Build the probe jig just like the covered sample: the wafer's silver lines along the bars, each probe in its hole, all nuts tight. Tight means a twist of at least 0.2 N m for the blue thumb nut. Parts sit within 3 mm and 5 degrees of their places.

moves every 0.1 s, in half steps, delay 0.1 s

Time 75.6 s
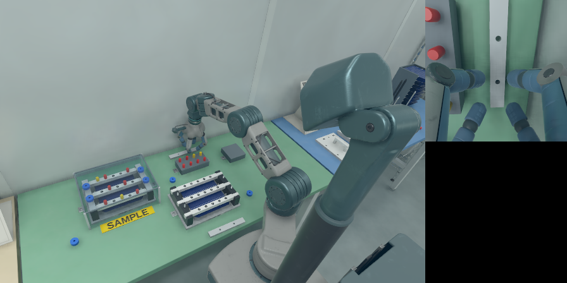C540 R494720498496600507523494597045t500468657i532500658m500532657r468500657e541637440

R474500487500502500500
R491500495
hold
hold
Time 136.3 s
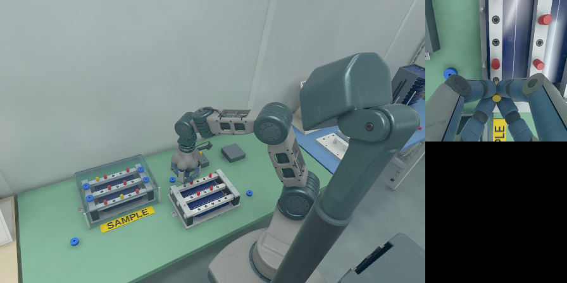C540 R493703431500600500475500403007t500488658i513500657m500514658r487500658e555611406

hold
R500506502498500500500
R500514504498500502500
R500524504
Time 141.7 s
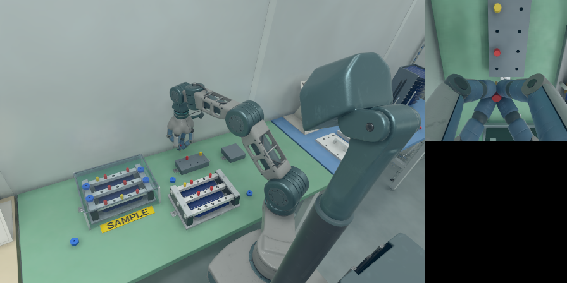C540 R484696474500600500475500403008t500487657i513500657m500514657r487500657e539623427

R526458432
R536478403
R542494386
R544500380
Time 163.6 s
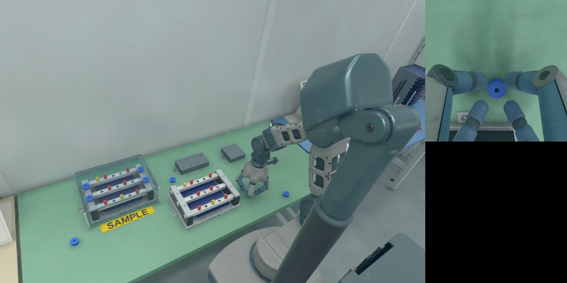C540 R563725439500600500475500403037t500472657i528500658m500528658r472500658e589606400

R500510500
R500502500
hold
hold
Rt500505500i494500500m500494500r506500500
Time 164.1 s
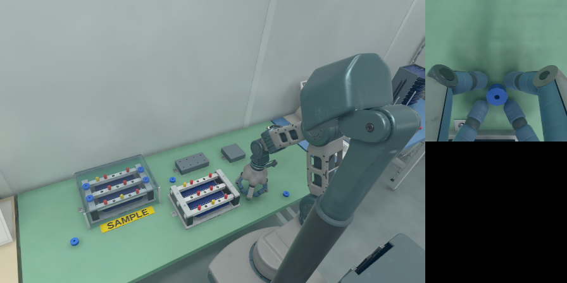C540 R563727439500600500475500403037t500472657i528500658m500528658r472500658e589606401

hold
Rt500505500i494500500m500494500r506500500
Rt500505500i494500500m500494500r506500500
Rt500505500i494500500m500494500r506500500
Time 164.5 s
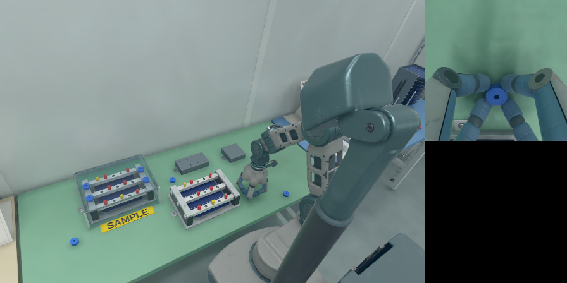C540 R563727439500600500475500403025t500478658i521500658m500522658r478500658e589606401

Rt500505500i497500500m500494500r506500500
Rt500501499i496500498m500496498r504500498
Rt500504497i491500495m500491495r508500495
Rt500506497i488500494m500489494r511500494
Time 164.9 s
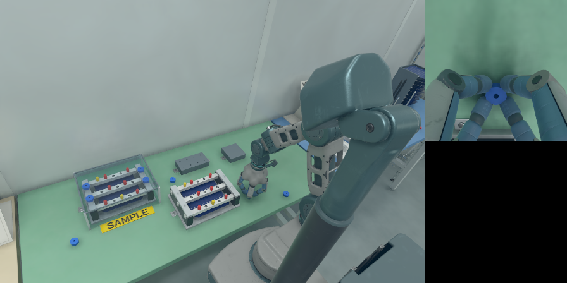C540 R563727439500600500475500403021t500479657i520500658m500520658r480500658e589606401

Rt500506497i489500495
R500490500
R500468500
R500450500t500505498
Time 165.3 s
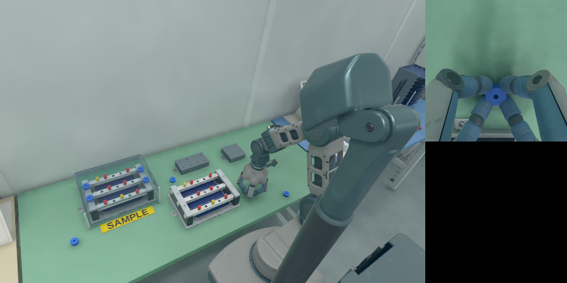C540 R563724439500600500475500403020t500480657i520500658m500519658r480500658e590605399

R500442500
R500442500
R498440500
R498440500
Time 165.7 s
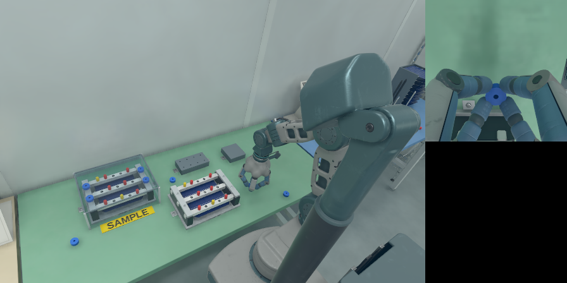C540 R563712439500600500475500403020t500480657i520500658m500519658r480500658e595602391

R496438500500496500500
R477442493500478500500
R441452483498448498500
R412474475498424498500
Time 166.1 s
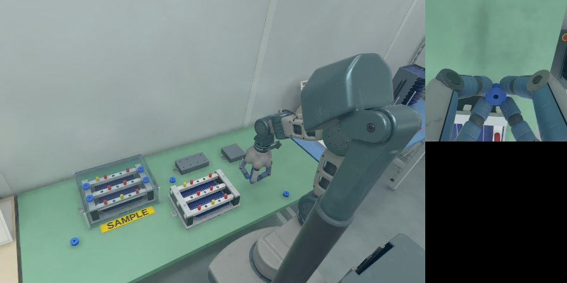C540 R558699437500600500493500400020t500480657i520500658m500519658r480500658e597601387

R400500472500412500500
R418524474500426500500
R454540484500458500500
R483538494
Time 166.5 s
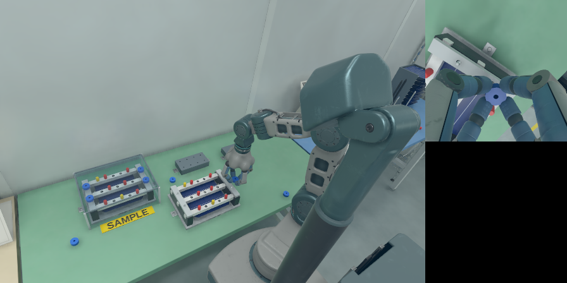C540 R541703432501600500541500409020t500480657i520500658m500519658r480500658e589601393

R498520498500498502500
hold
hold
hold
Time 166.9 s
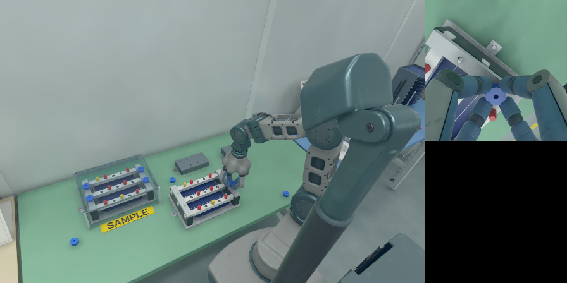C540 R541706432500600500542500409020t500480657i520500658m500519658r480500658e588601394

R500500502500494500500
R500502502500488500500
R500502500500484500500
R500502498500484500500
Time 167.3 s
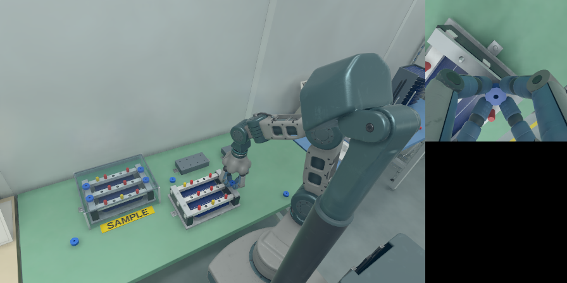C540 R541706432500600500547500412020t500480657i520500658m500519658r480500658e588601394

R500502500500484500500
R500502500500484500500
R502502500500484500500
R502502500500486500500
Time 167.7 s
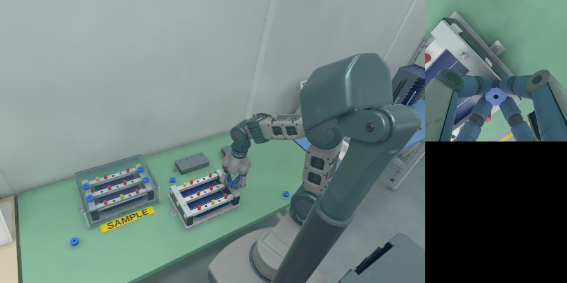C540 R541706432500600500558500418020t500480657i520500658m500519658r480500658e588601394

R500506500500490500500
R500512500500494500500
hold
R500504500
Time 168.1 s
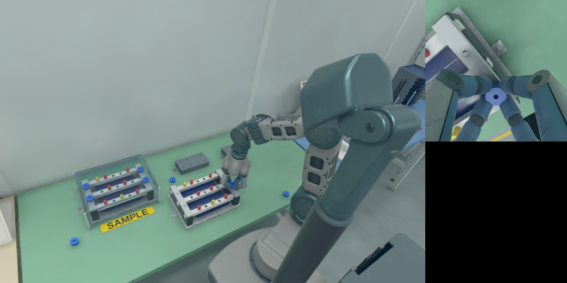C540 R541708432500600500563500422020t500480657i519500658m500519658r480500658e587602394

hold
hold
R500500502500550500500
R500500502500600500500e501506496
R500500502500622500500
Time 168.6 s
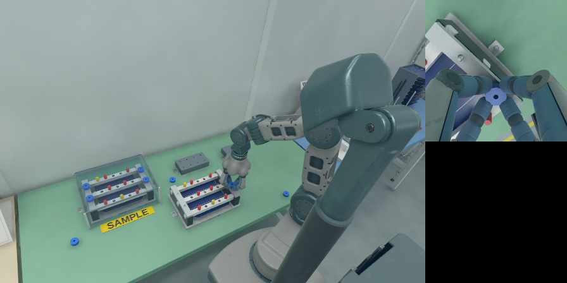C540 R541708432500600500543500410020t500480657i519500658m500520658r480500658e587602394

R500500500500624500500
R500502502500624500500
R500500502500624500500
R500500502500624500500
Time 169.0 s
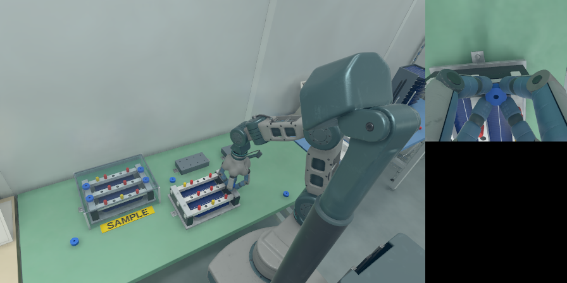C540 R541708432500600500447500415020t500480657i519500658m500520658r480500658e587602394

R500500502500624500500
R500500502500624500500
R500500502500624500500e501506496
R500500502500624500500
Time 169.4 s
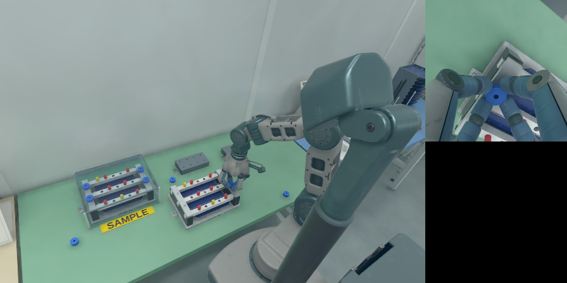C540 R541708432500600500402500478020t500480657i520500658m500520658r480500658e587602394

R500500502500624500500
R500500502500622500500
R500500502500622500500
R500500502500624500500
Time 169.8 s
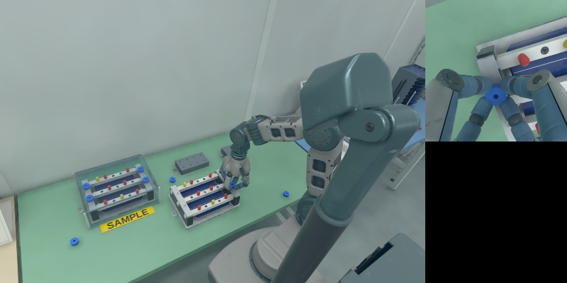C540 R541708432500600500429500571020t500480657i520500658m500519658r480500658e587603394

R500500502500624500500
R502500500500624500500e503506494
R502500500502624500500
R500500500502624500500
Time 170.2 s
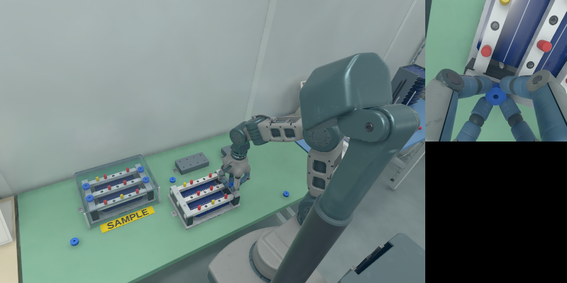C540 R541708432500600500500500600020t500480657i520500658m500519658r480500658e587603393

R500500502500624500500
R500500502500622502500
R500500500500622502500
R500500500500624500500
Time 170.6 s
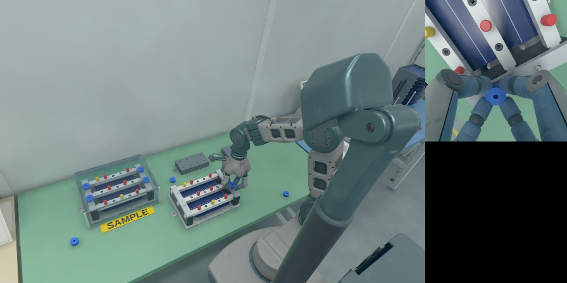C540 R541708432500600500578500562020t500480657i519500658m500519658r480500658e587604393

R500500500500624500500e501506494
R500500500500624500500
R500500500500614500500
R500500502500572500500
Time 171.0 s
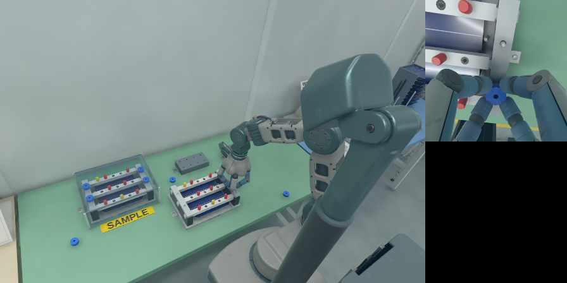C540 R541708432500600499595500469020t500480657i519500658m500519658r480500658e587605392

R500500500500528500500
hold
hold
Rt500503499i492500497m500492497r508500497
R500498502500492500500t500501500i497500499m500497499r503500499
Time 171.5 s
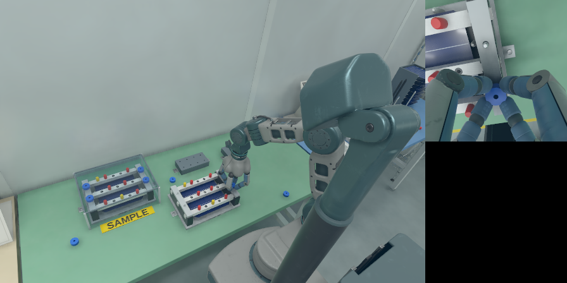C540 R541708432500600499590500457020t500480657i519500658m500519658r480500658e587605392

R500498502500450500500t500499500i501500500m500501500r499500500
R500496502500404500500t500497500i503500500m500503500r497500500
R500496502500382500500t500495499i505500499m500505499r495500499
R500498502500378500500t500494500i506500499m500506499r494500499
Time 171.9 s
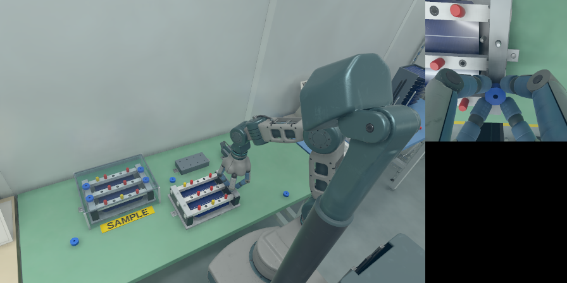C540 R541708432500600499600500491024t500478657i521500658m500521658r478500658e587604393

R500500500500376500500t500496500
R500500500500376500500t500499501m500502500r498500500e500502496
R500500500500376500500
R500500498500378500500t500501500r501500500
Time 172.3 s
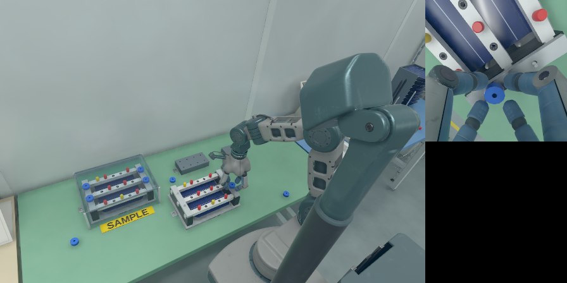C540 R541708433501600500561500579035t500473658i527500657m500527657r472500658e587604393

R498500500500378500500
R498500500500376500500
R502500500500376500500
R500500500500376500500
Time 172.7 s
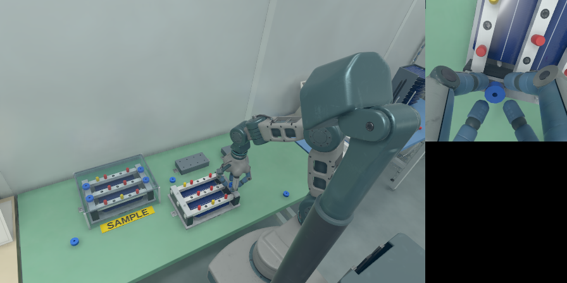C540 R541708432500600500487500599034t500474657i527500657m500527657r473500658e587603393

R500500500500378500500
R500500500500378498500
R500500500500376498500
R500500500500376500500e500504498
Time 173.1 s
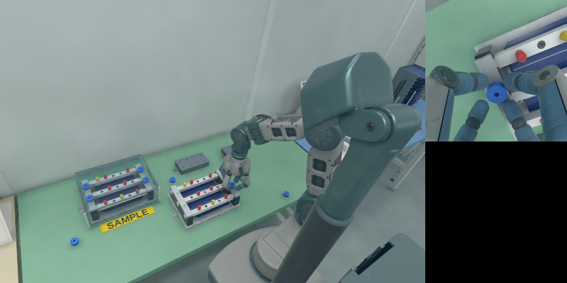C540 R541708432500600500415500552034t500474657i527500657m500527657r473500657e587602394

R500500500500378500500
R500500500500378500500
R498500500500376500500
R500500500500376500500
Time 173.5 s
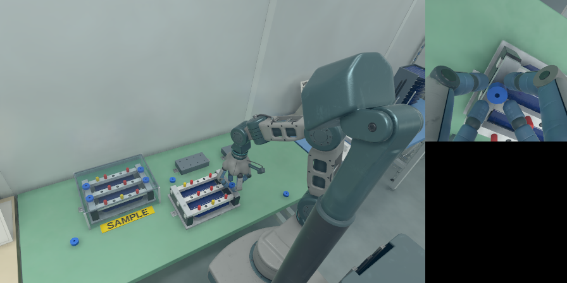C540 R541708432500600500406500465034t500474657i527500657m500527657r473500657e587603394

R502500500502378500500
R500502500502378500500
R498502500500376500500
R500500500500376500500
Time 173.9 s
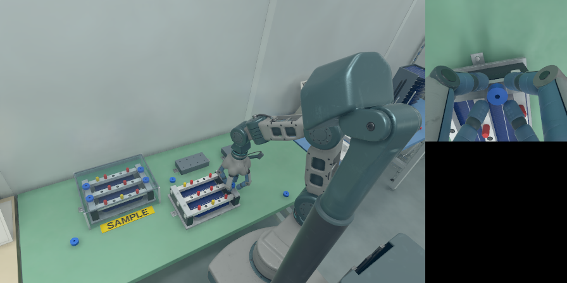C540 R541708432500600500469500405034t500474657i527500657m500527657r473500657e587602394

R500500500500380500500
R500500500500390500500
R500500500500430500500
hold
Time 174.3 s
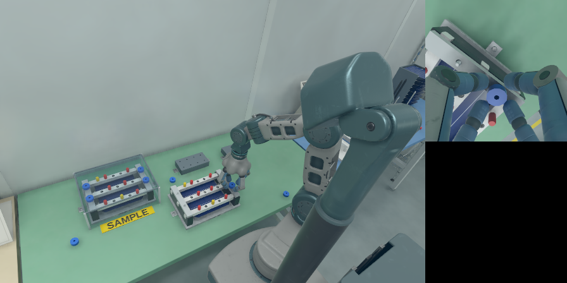C540 R541708432500600500552500414034t500474657i527500657m500527657r473500657e586602395

hold
R500500500500500500500
hold
hold
Rt500505500i490500500m500490500r510500500
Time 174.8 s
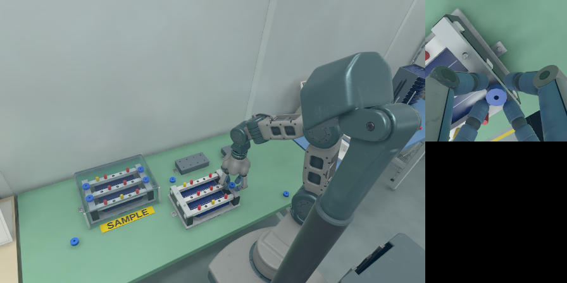C540 R541708433500600500562500421034t500474657i527500657m500527657r473500657e587602395

hold
Rt500505500i495500500m500495500r505500500
R500500500t500505500i499500500m500501499r500500499
Rt500501499i498500499m500496498r504500498
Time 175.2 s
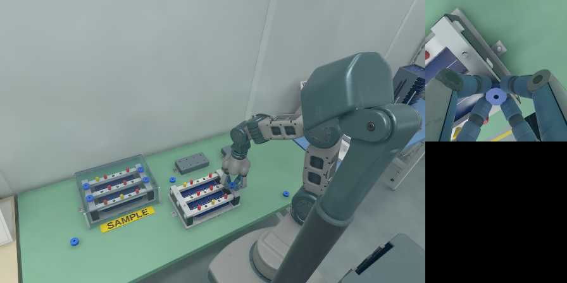C540 R541708432500600500561500421023t500480658i521500658m500523658r478500658e587602395

Rt500505497i488500495m500486494r513500494
Rt500512493i477500488m500475488r524500488
Rt500514493i476500487m500474487r526500487
R500500500500528500500e503506496
R500498500500574500500t500512494
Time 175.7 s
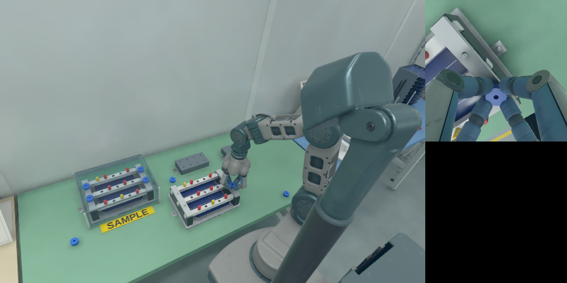C540 R541708432500600499561500421019t500482656i518500657m500520658r480500658e587602395

R500498500502610500500t500513493i476500486m500474485r526500485
R498500502500622500500t500515492i473500484m500471483r529500483
R498498502500624500500t500517490i470500481m500468480r532500480
R498498502500624500500t500518490i469500480m500467479r533500479
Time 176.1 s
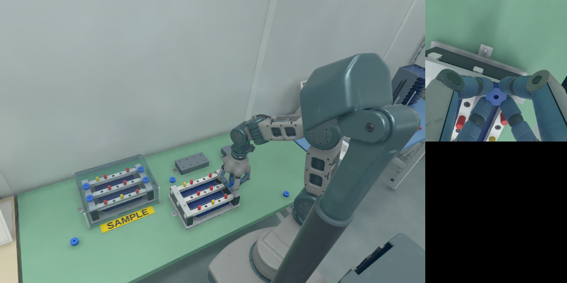C540 R541708432500600500498500400019t500482656i518500657m500520658r480500658e587602394

R498498502502622500500
R498498502502622500500
R498498502500624500500e500506496
R498498502500624500500
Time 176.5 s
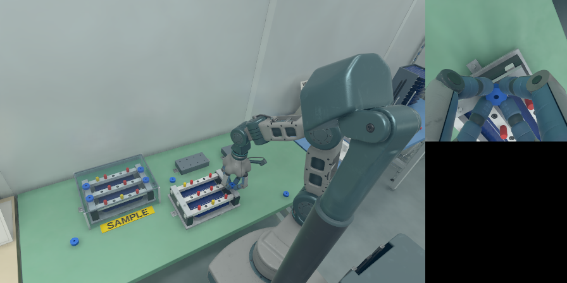C540 R541708432500600500414500448019t500482656i518500657m500520658r481500658e587602394

R498498502500624500500
R499498504500624500500
R499498504500624500500
R499498504502624500500
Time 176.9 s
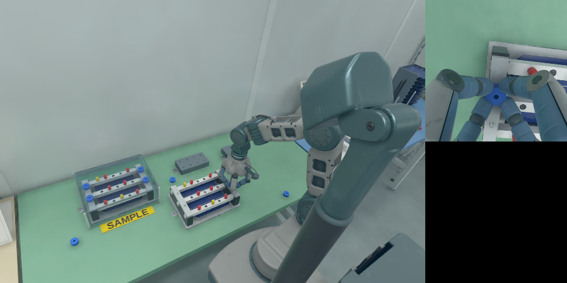C540 R541708432500600500403500524019t500482656i518500657m500520658r481500658e587603394

R499498504500624500500
R500498504500624500500e501506496
R501498506500624500500
R500498504500624500500
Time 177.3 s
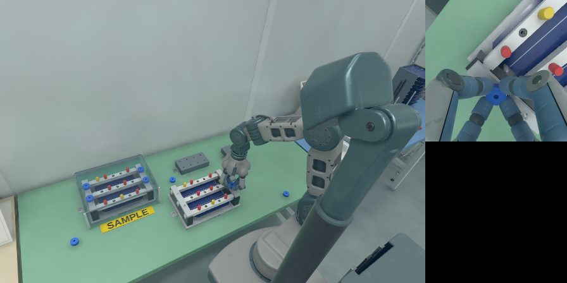C540 R541708432501600500458500591019t500482656i518500657m500519658r481500658e587603393

R500498504500624500500t500517491i468499479r533499479
R500498504502624500500
R502498504502624500500
R502498504500624502500
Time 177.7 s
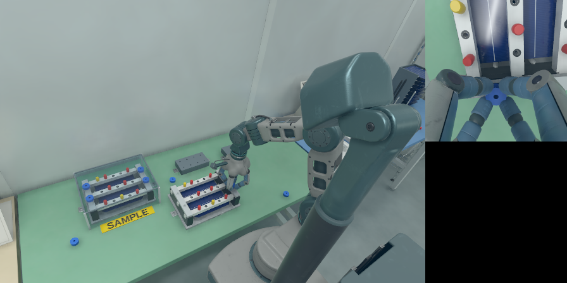C540 R541708432501600500555499583019t500482656i518500657m500519658r481500658e587604393

R502498504500624502500e503506496
R502498504500624500500
R502498502500624500500
R502498502500624500500
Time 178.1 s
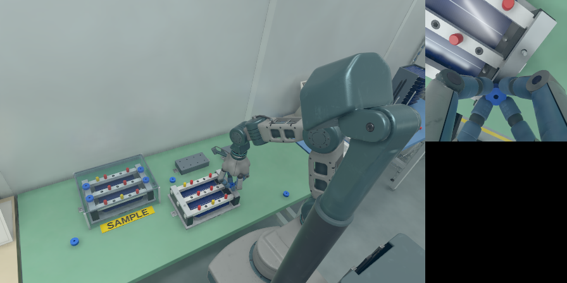C540 R541708432500600499600500509019t500482656i518500657m500519658r481500658e587604393

R502498502502598500500i469499479r533499478
R500498502502550500500
hold
Ri469499479r533499478
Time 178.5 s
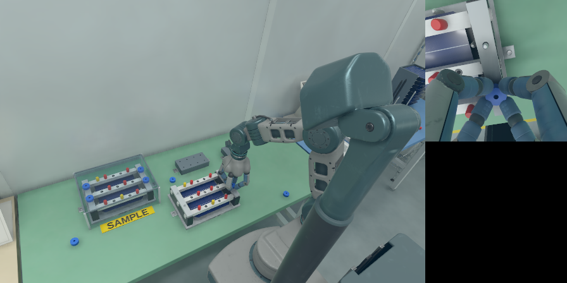C540 R541708432500600500589500455019t500482656i518500657m500519658r481500658e587604393

Ri469499479r534499478
Rt500513494i476499486m500474486r526499485
Rt500504498i491500496m500491496r509500496
R500498502500490500500t500499500i501500500m500501500r499500500
R500498500500450500500t500497500i503500500m500503500r497500500
R500498498500404500500t500495500i505500500m500505500r496500500e501502496
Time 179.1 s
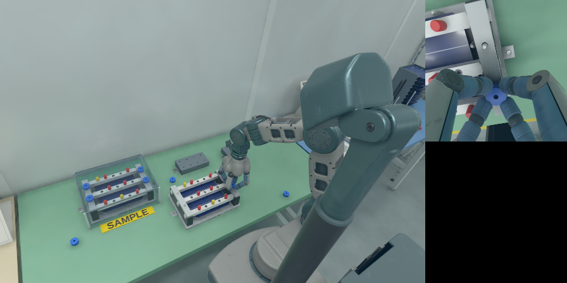C540 R541708432500600500592500461022t500480656i520500658m500522658r478500658e587604393

R500498498500380500500t500493500i507500499m500506499r494500499
R500498500500376500500t500494501i506500500
R500500502500378500500t500498501i503500500m500502499r498500499
R500500500500378500500
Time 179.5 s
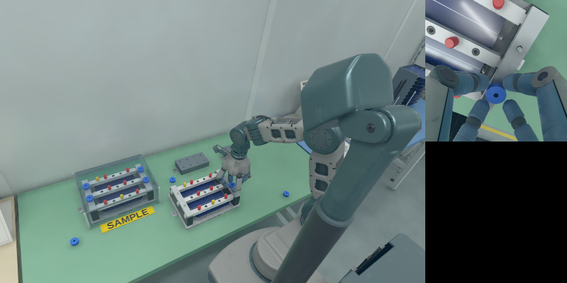C540 R541708432500600500595500533034t500474657i526500657m500527658r473500658e587604393

R500500498500376500500m500499500
R500500500500376500500
R500500500498376500500
R500500500500378500500
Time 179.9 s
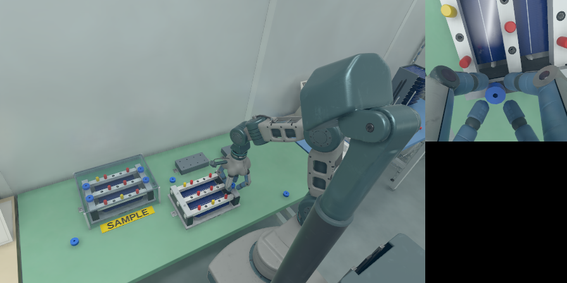C540 R541708432500600500533500594034t500474657i527500657m500527657r473500657e587603393

R500500500500378498500
R500500500500376498500e498504498
R500500500500376500500
R500500498500378500500
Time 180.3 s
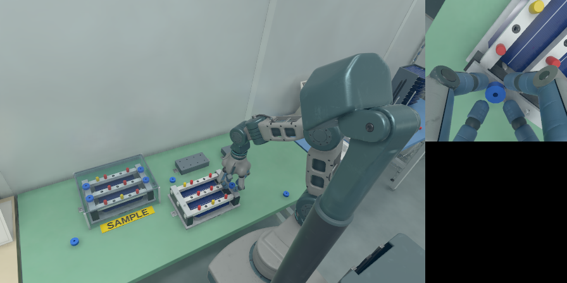C540 R541708432500600500438500578034t500474657i527500657m500526657r473500657e587603393

R498500500500378500500
R500500500500376500500
R502500500500376500500
R500500500500376500500
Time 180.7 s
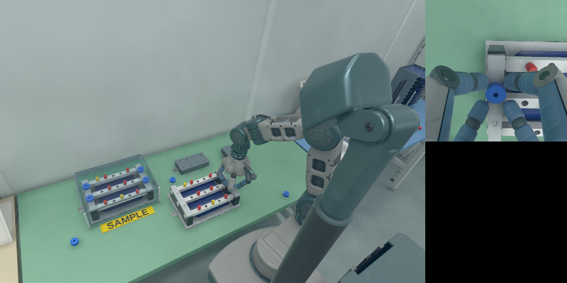C540 R541708432500600500401500512034t500474657i527500657m500526657r473500657e587603394

R498500500500378500500
R500500500502378500500
R500500500502376500500
R500502500500376500500
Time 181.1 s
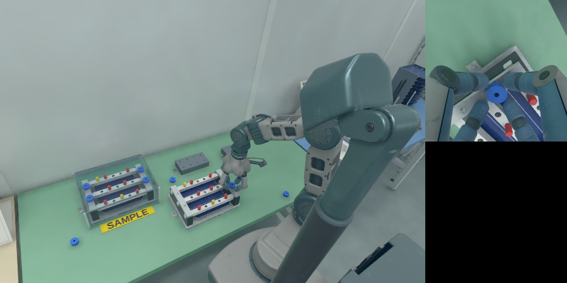C540 R541708432499600500429500430034t500474657i527500657m500526657r473500657e587602394

R500502500500378500500
R500500500500378500500
R500500500500376500500
R500500500500384500500
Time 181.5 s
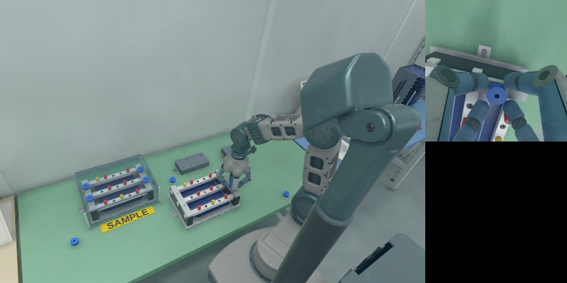C540 R541708432500600500511500401034t500474657i527500657m500526657r473500657e587602395

R500500500502426500500
hold
R500500500500496500500
hold
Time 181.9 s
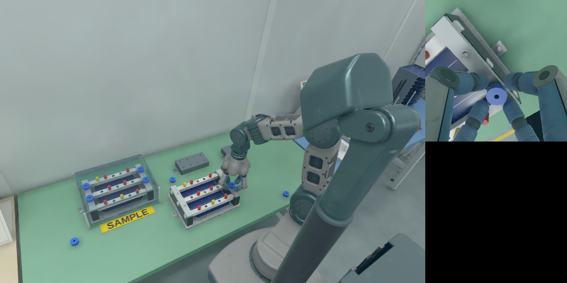C540 R541708432500600500562500421034t500474657i527500657m500526657r473500657e587602395

hold
Rt500505500i490500500m500490500r510500500
hold
Rt500505500i495500500m500495500r505500500
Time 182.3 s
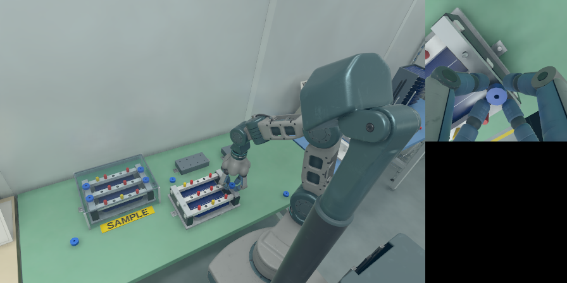C540 R541708432500600500562500421027t500476657i523500658m500523658r477500657e586602395

Rt500505500i500500499m500501499r499500500
Rt500501500i497500499m500498499r502500499
Rt500507496i484500493m500483493r515500493
Rt500514492i473500486m500471485r527500486
Rt500520488i466500479m500464478r534500479
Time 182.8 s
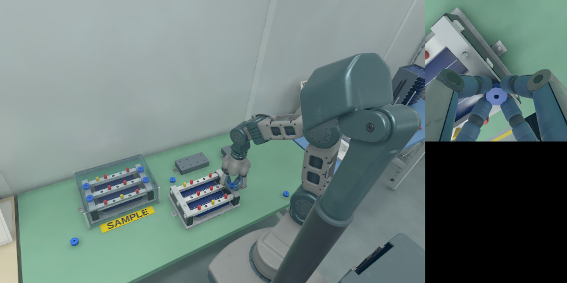C540 R541708432500600500561500421021t500481657i520500658m500521658r480500657e586602395

R500500500500526500500
R500498500500574500500e503508494
R500498500500610500500m500467479
R500498500502622500500t500518490
